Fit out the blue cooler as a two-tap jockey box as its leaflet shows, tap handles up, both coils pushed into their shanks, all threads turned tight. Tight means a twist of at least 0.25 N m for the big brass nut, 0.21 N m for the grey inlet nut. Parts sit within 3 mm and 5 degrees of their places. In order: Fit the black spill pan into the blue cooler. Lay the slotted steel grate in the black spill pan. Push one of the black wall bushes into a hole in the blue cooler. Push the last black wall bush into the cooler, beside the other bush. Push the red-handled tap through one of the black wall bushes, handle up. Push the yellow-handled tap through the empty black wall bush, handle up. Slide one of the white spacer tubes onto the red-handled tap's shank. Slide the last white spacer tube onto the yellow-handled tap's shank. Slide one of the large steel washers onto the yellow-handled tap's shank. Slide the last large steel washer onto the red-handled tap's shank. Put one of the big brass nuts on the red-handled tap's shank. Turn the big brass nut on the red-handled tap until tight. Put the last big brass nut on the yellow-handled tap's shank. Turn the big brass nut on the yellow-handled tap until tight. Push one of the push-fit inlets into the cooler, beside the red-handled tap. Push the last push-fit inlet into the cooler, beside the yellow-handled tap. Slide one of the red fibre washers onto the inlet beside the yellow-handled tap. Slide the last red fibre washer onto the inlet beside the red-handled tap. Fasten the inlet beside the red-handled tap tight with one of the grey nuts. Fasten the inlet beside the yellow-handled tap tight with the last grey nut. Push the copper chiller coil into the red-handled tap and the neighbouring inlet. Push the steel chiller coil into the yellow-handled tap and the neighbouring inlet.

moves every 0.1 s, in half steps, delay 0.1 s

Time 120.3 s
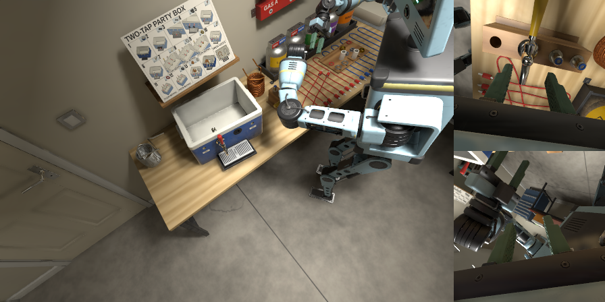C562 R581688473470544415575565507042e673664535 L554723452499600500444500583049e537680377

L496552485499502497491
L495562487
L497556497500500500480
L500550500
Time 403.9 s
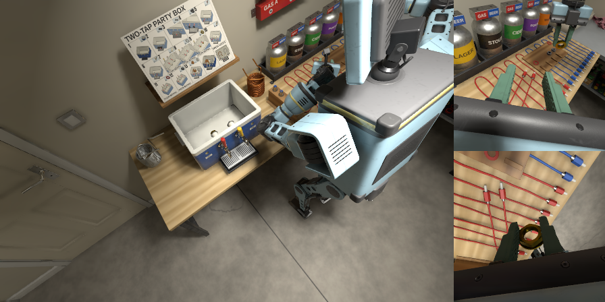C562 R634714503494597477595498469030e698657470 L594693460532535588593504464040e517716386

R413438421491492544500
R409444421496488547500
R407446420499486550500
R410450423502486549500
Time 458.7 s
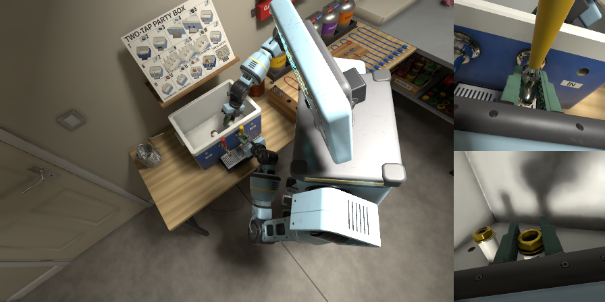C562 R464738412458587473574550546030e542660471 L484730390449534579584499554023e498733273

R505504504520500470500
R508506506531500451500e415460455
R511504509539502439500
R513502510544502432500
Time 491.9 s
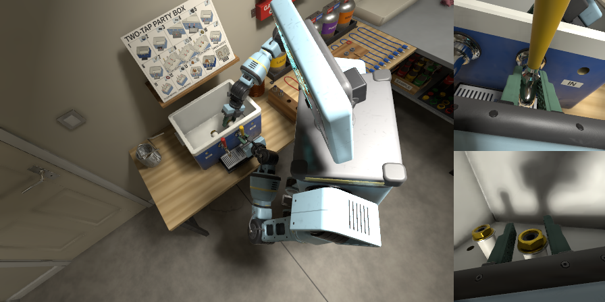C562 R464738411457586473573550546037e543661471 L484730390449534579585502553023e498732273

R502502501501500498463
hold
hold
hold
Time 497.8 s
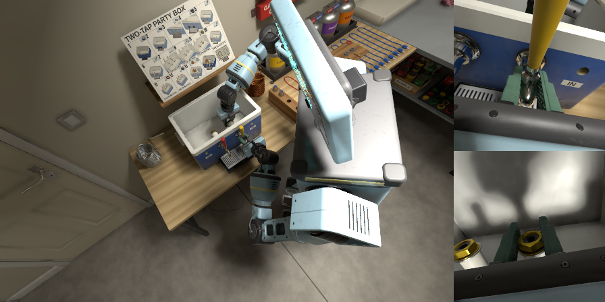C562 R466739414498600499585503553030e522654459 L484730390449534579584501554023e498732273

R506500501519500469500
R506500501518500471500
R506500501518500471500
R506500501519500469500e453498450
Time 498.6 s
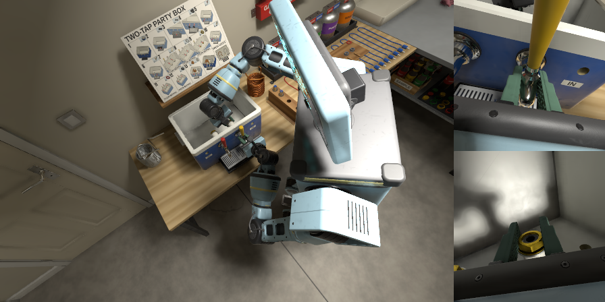C562 R469738415540588526574453547030e504654440 L484730390449534579584502554023e498733273

hold
hold
R500500500500500500500
hold
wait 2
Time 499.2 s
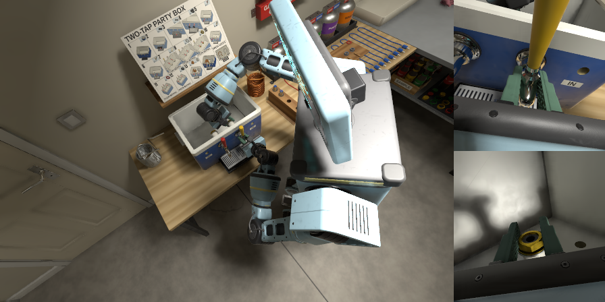C562 R469738416542587527573450546030e503655438 L484730390449534579585502553023e498732273

R500500500500500500512
hold
hold
R500500500
R500500500499500502500
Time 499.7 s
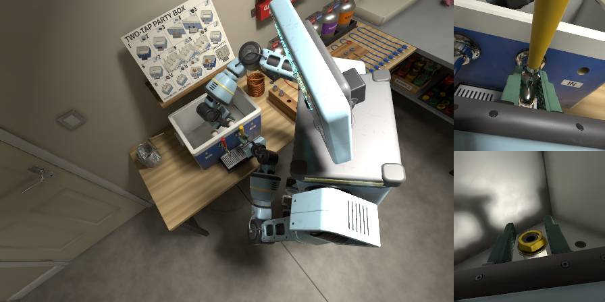C562 R469738415542587527573450546042e503655438 L484730390449534579585502553023e497732273

R497502497489500515500
R493506492477500536500
R491506491467500553500
R489504491460500563500
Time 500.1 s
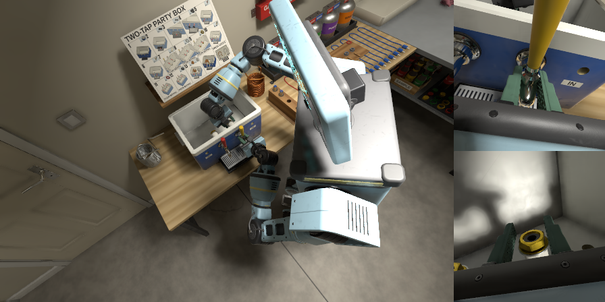C562 R468739414520597513582476552042e512653449 L484730390449534579585502553023e497732273

R487502490456500568500e606508595
R485500489456500568500
R487496490459500560500
R491494491464498554460
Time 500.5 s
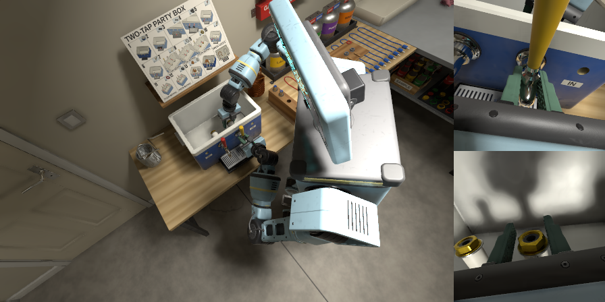C562 R464739412468593480579538549042e534657467 L484730390449534579585502553023e497733273

R495496496477498536460
R499498497489500515462
hold
R498500499500500500500
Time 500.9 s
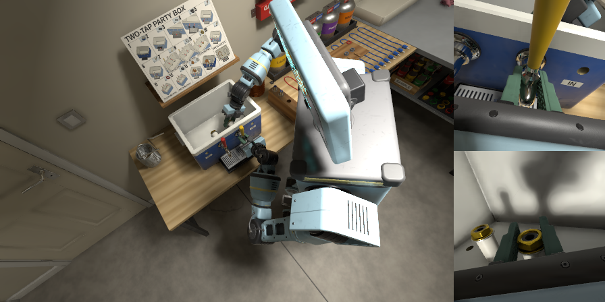C562 R464738411458587473573550546030e542661471 L484730390449534579585502553023e497733273

hold
hold
R501500503508502488500
R502502505516502474500
R502502505519502469500
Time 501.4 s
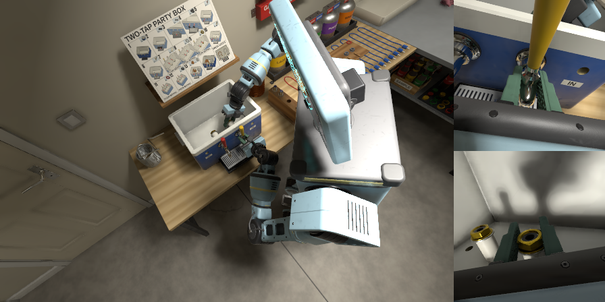C562 R465739411463590477576544548030e538659469 L484730390449534579585502553023e498733273

R504500506519502469500
R504500506518502471500e449474468
R504500506518502471500
R504498506519502469500
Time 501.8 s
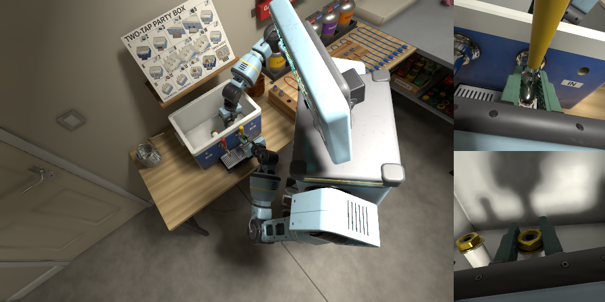C562 R466739412484598490583519552030e528654463 L484730390449534579585502553023e498732273

R504498506519502469500
R502498505519502469500
R502496505519502469500
R502496505520502470500
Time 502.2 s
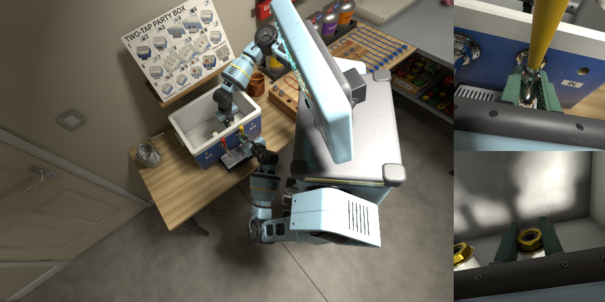C562 R467739413507600504584493553030e517653454 L484730390449534579584502554023e498732273

R502496505520502472500
R502496505518502471500
R502494505520502470500
R502494505520502470500
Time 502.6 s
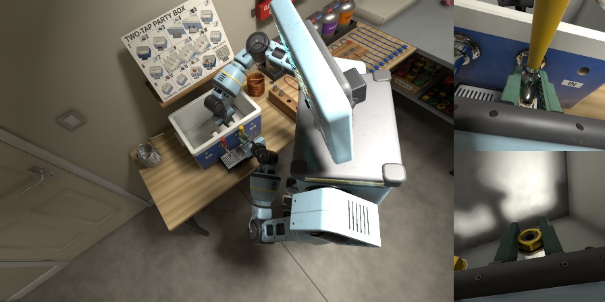C562 R469739414528594517580467550030e508654445 L484730390449534579584502554023e498732273

R501494503517500473500e462506449
R499494502512500483500
hold
hold
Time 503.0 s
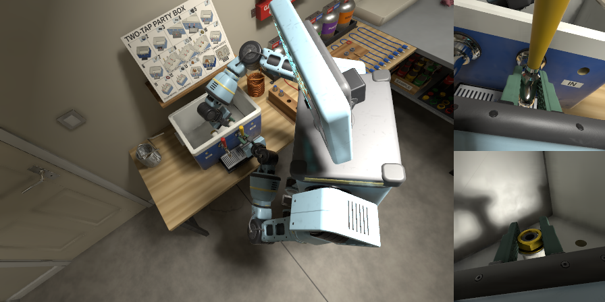C562 R470738415542587526573450546030e503655438 L484730390449534579584502554023e497733273

R500500500500500500500 L500500500
hold
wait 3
R500500500500500500512
hold
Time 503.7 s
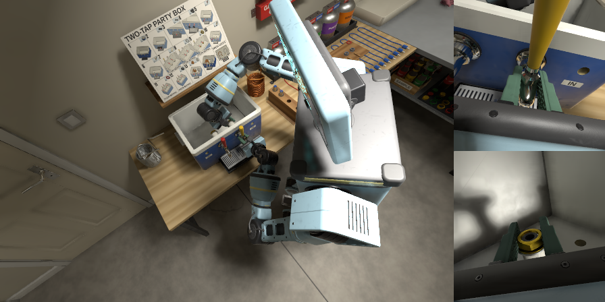C562 R470739415542587526574450546042e503655438 L484730390449534579585502553023e497732273

hold
hold
R498502499497500507500
R495504498483500527500
R488504497470498546500
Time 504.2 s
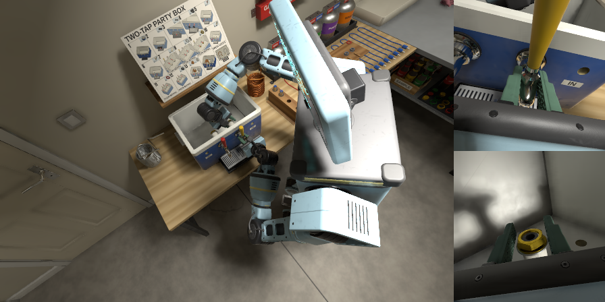C562 R469739414535591521577459548042e506654443 L484730390449534579585502553023e497732273

R486502496462498560500
R484502493458500567500
R484500491458500569500e611514590
R485496489457500566500e609524574
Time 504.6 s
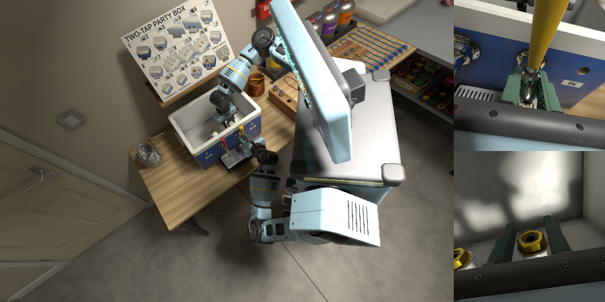C562 R466740413489599493584513553042e526654462 L484730390450534579585501553023e497733272

R489492491462500560500
R491492496470500546460
R495498498485498524460
R498500499495500506460
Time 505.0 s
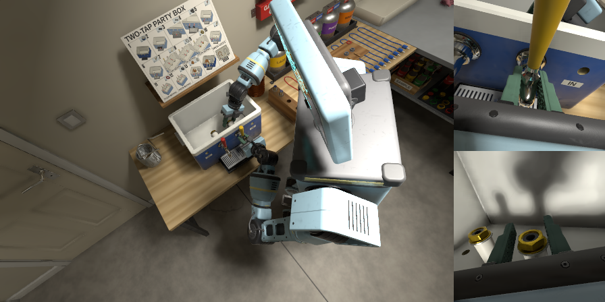C562 R464738412458587474573550546031e542660470 L484730390449534579585502553023e497732272

R499500497499500502500
hold
hold
R502502501508500488500
R504504502515500476500
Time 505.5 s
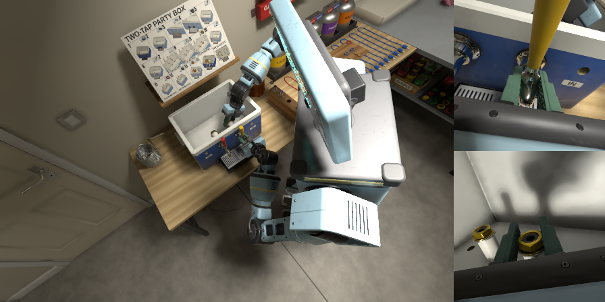C562 R464738412458587474573550546030e541660470 L484730390449534579585502553023e497732272

R505504502518500471500
R505502502517500473500
R504502502510500483500
R501500498506500492500
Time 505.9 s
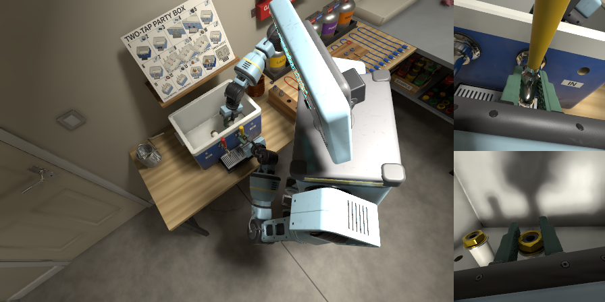C562 R465739413475595484581530551030e534656466 L484730390449534579585502553023e497732273

hold
hold
R503500499507500490500
R504500502510500483500
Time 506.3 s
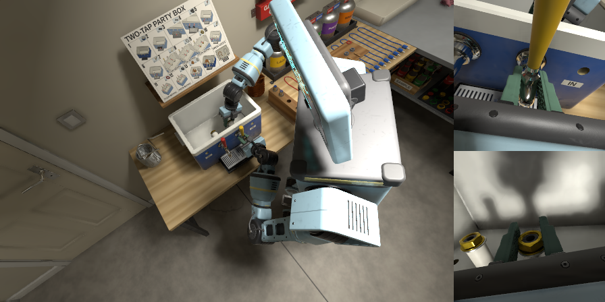C562 R465739413478596486581526552030e532656465 L484730390449534579585502553023e497732272

R504500502514500480500
R504500500514500480500
R503500499508500486500
hold
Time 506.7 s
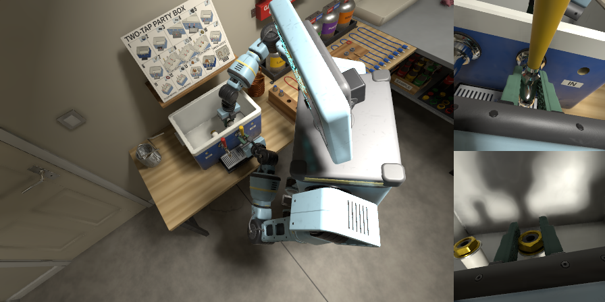C562 R466739413489599493584513553030e526654462 L484730390449534579585502553023e497732273

hold
R503500499507500490500
R504500500513500482500
R504500500514502478500
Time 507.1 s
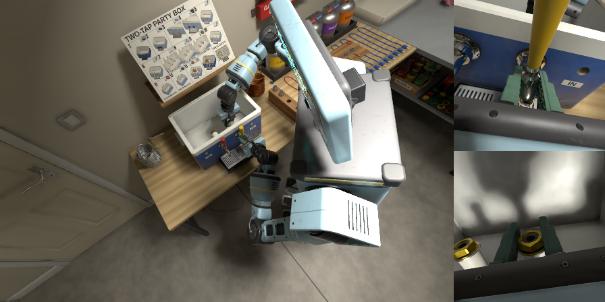C562 R466739413493600496584508554030e524654460 L484730390449534579585502553023e497732272

R504500500513502482500e465488471
R503498499508500488500
hold
hold
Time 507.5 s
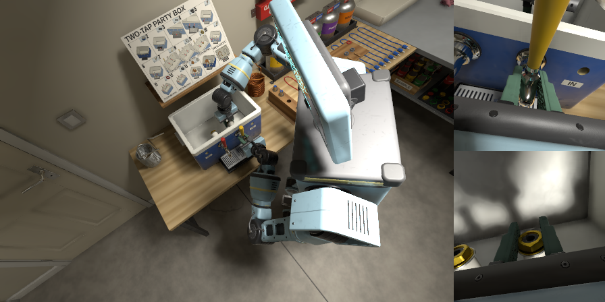C562 R467739414502600502584497554030e520652457 L484730390449534579585501553023e497732273

R501498498506500492500
R503498499508500488500
R503498499508502486500
R503498499508502488500
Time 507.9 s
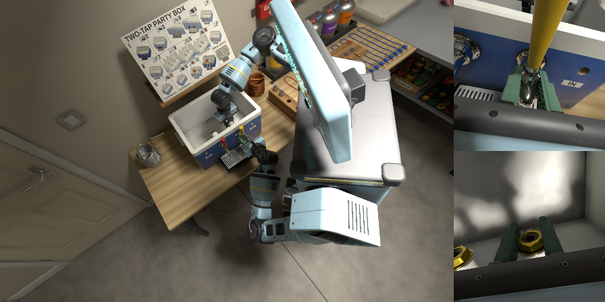C562 R467739414507600505584491553030e518652455 L484730390449534579585501553023e497732273

R501498498506500492500
hold
hold
R500500500500500500500
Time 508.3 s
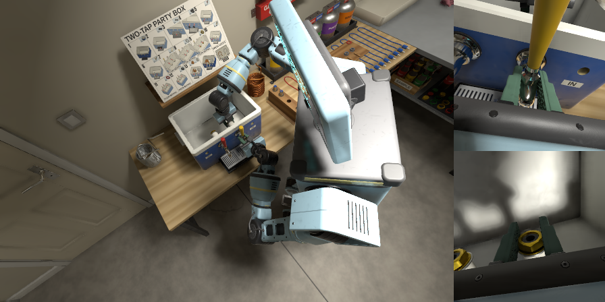C562 R467739414510599506584488553030e516652454 L484730390449534579585501553023e497732272

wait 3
R500500500500500500513
hold
hold
R500500500
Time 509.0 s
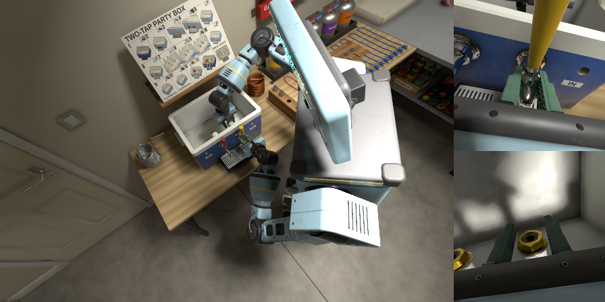C562 R467739414510599506584489553043e517652454 L484730390449534579585501553023e497732273

hold
hold
L500500500500500500518
hold
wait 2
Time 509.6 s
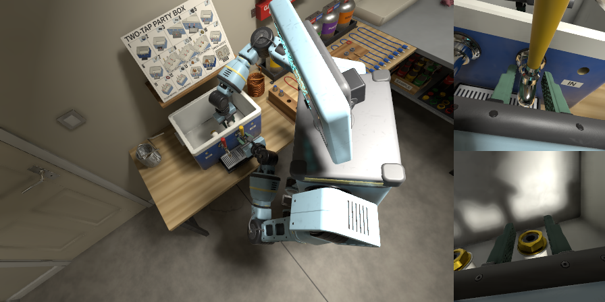C562 R467739414510599506584488553043e517652454 L484730390450534579585501553041e497732272

hold
hold
R501482498502500496500 L514490478
R501462498 L529480456
R499440497 L536476446
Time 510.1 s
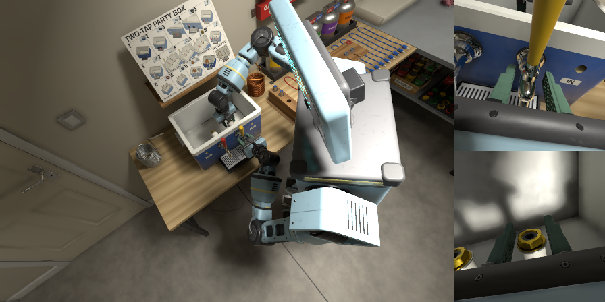C562 R467734414511599507584487553043e517650454 L488727384450534579585501553041e498733269

R500426500500502500500 L533480451
R509406509500508500500e526452510 L520488472
R524400524502516501500e542448519 L506496492
R548422548502530501500e568464540
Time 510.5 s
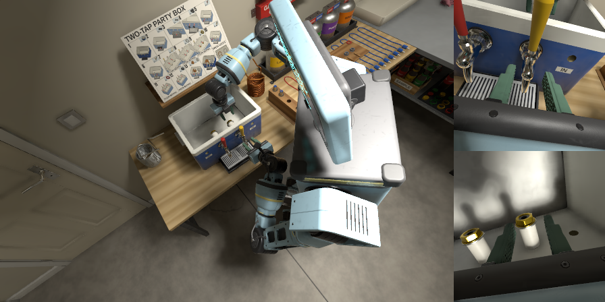C562 R470714417511599507588487546043e523641456 L491725378450534579585501553041e499733264

R571452570501544503500e592490558
R583468582503552503500e609500561
R582472581503552503500
R569478565501544503500
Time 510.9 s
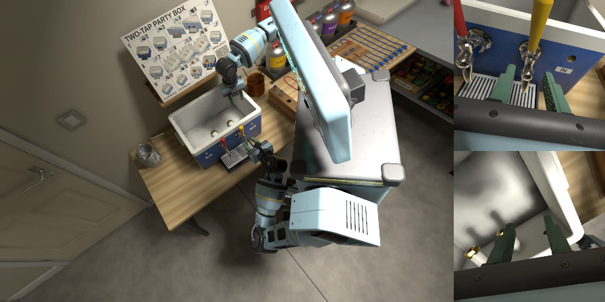C562 R486707432510599505598490515043e545641469 L491725379450534579585501553041e499733265

R549486547502532501500
R524494524
R507498508501506498500
hold
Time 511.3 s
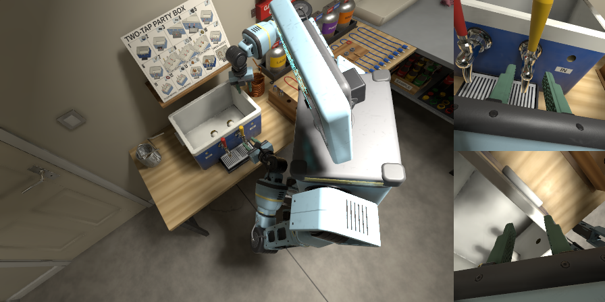C562 R492705438510599504599490500043e554643472 L491725379449534579585501553041e499733265

R499500502500500500500
hold
R500502500
hold
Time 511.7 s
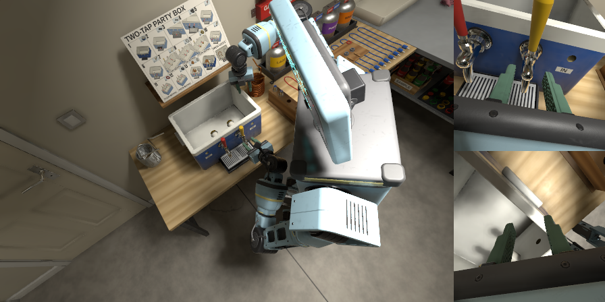C562 R492706438510599504600490500043e554643472 L491725379449534579585501553041e499733265

hold
R498500499
hold
hold
hold
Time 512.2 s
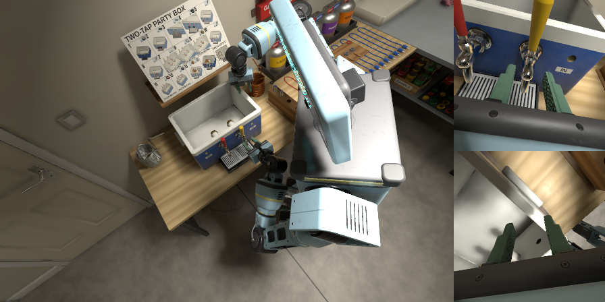C562 R492706438510599504599490500043e554643472 L491725379449534579585501553041e499733265

B499501499
B497505497
B494510494
B491515491
B488520488
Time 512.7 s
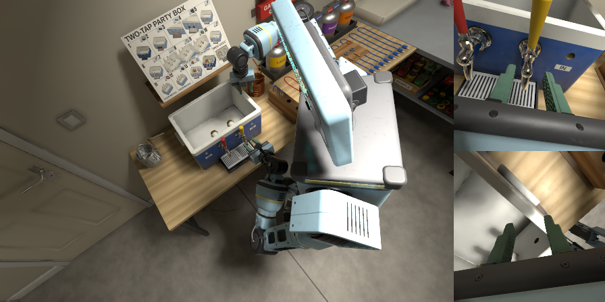C562 R495706435510599503599490498043e558643468 L493725376451534580585501552041e499733261

B486525485
B484529482
B482532481
B481534479
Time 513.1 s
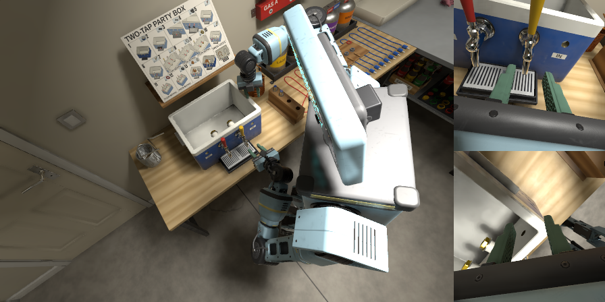C562 R504706425510599503599490493043e568643455 L499725366455534582588501548041e500733251

B480536478
B479537477
B479538477
B479537478
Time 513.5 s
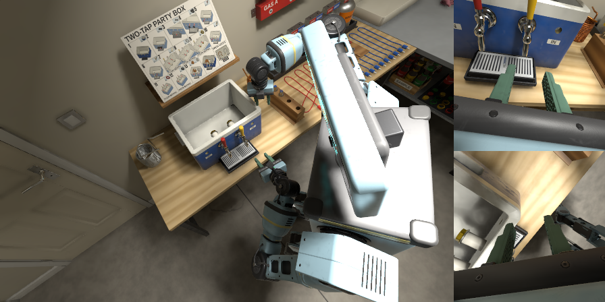C562 R516706411510599502599490487043e582643436 L507725353461534585591501541041e499733238

B480535479
L500500500 B481532480
B483530481
B485526484
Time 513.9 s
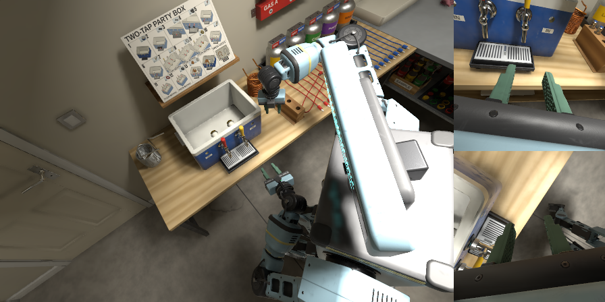C562 R525706398510599502598490481043e593643419 L513725340466534588593501536041e498733226

B487522487
B490518489
B493513492
B496507495
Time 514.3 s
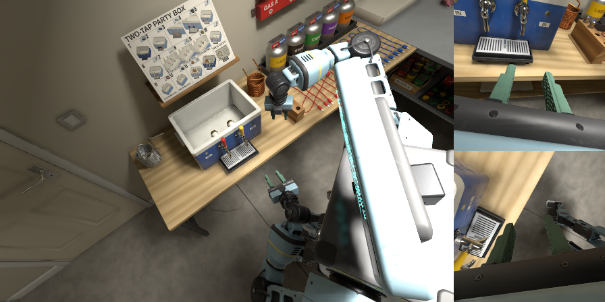C562 R530705390511599501597490477043e598643409 L516725332469534589595501533041e497733220

hold
hold
hold
hold
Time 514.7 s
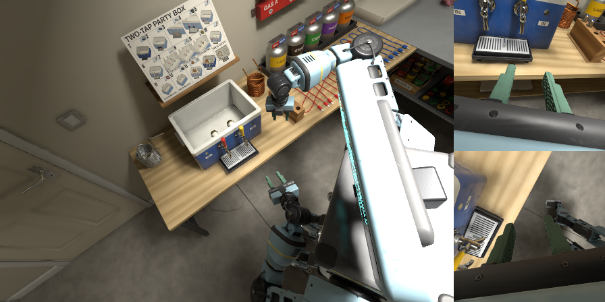C562 R530706390511599501597490477043e599643408 L516725332469534589595501532041e497733219

hold
R505508527502514501500
R510520560501530503500
R516530586500544504500
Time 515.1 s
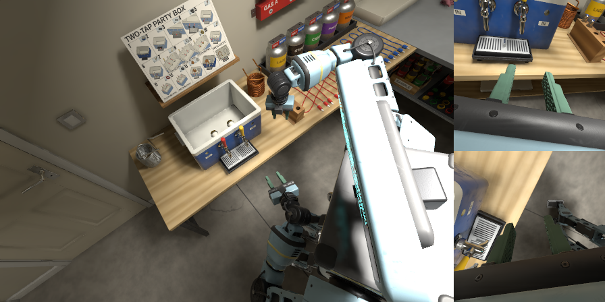C562 R532708398510600500592491463043e601645409 L516725332469534589595501532041e497733219

R519534603502552505500
R520536610503556503500
R518536609503556503500
R517536611505556504500
